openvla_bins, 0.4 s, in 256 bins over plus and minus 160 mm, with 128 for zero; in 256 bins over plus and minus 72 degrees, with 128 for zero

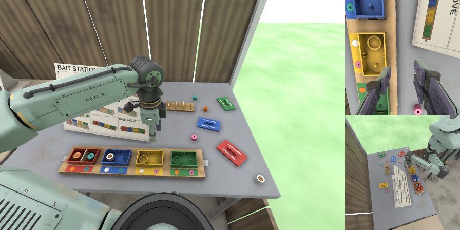R -68 66 518, -1 70 71, 4 -71 70, 39. Base. Camera 522, 0 -70 -72

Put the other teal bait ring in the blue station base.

188 84 170 128 128 128 83 128 128 128
